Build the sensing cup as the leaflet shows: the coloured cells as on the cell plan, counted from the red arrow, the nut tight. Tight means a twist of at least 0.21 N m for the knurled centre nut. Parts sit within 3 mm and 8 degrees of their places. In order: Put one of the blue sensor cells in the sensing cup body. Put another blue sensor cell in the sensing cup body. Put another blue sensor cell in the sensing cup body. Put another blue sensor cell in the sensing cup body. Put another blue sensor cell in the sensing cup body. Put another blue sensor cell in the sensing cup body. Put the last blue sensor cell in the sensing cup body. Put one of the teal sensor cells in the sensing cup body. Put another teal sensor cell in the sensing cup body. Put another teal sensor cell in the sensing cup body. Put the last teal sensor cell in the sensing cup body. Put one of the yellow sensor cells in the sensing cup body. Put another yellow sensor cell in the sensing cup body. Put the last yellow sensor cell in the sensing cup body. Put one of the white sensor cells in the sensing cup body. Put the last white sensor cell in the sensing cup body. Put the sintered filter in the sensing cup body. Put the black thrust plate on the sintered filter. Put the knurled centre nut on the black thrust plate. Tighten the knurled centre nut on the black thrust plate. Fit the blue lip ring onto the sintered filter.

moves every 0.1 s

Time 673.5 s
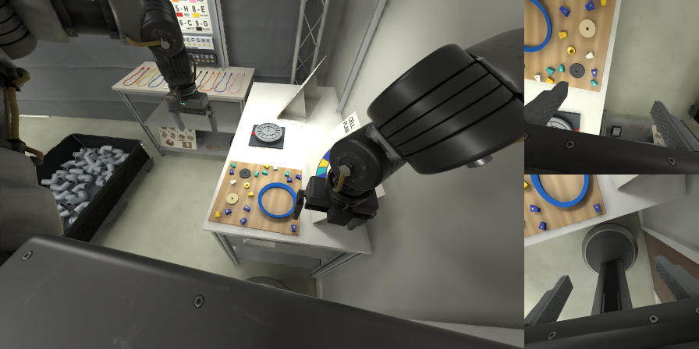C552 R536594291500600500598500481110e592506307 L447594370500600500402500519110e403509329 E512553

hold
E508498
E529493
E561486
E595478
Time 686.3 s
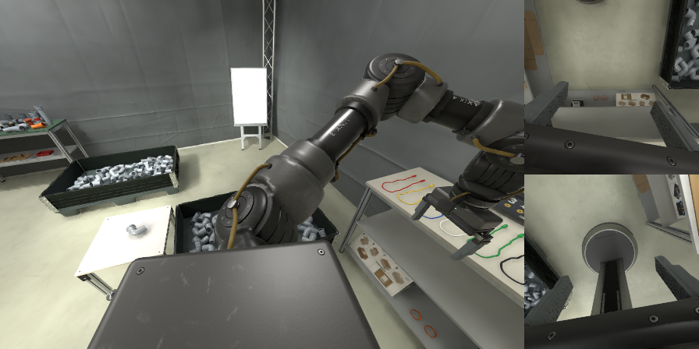C535 R568599214500600500512500401110e600512165 L616600322500600500488500599110e564514351 E584536

B511497409
B512497409
B512497409
B512497410
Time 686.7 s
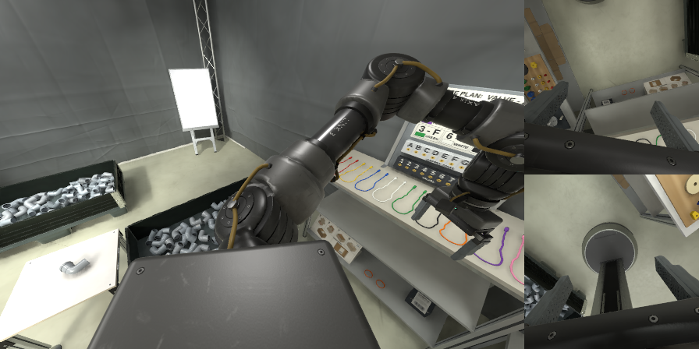C535 R568599214500600500512500401110e600512165 L616600322500600500488500599110e564514351 E584536

B512497410
B512497409
B511497412
B511497410
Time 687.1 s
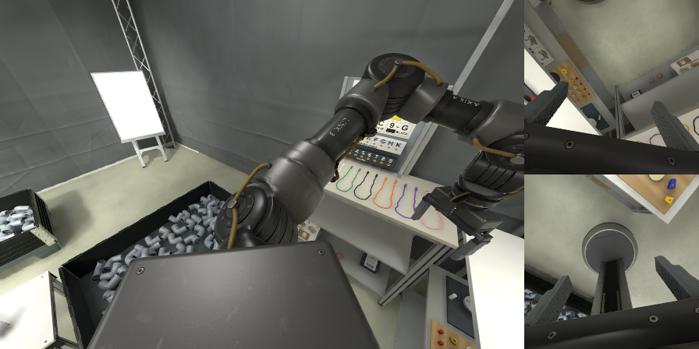C535 R568599214500600500512500401110e600512165 L616600322500600500488500599110e564514351 E584536

B511497413
B511497414
B511497416
B511497418
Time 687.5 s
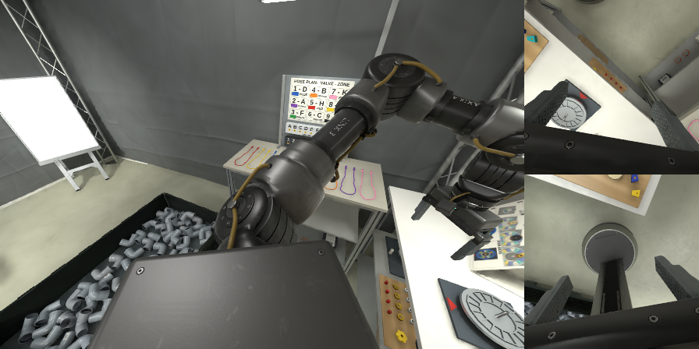C535 R568599214500600500512500401110e600512165 L616600322500600500488500599110e564514351 E584536

B511497420
B510497424
B509497424
B508497426
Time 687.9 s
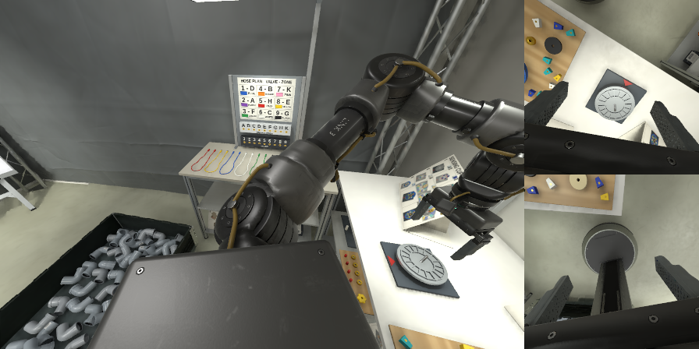C535 R568599214500600500512500401110e599512165 L616600322500600500488500599110e564514351 E584536

B508496428
B508496429
B507496434
B507496437
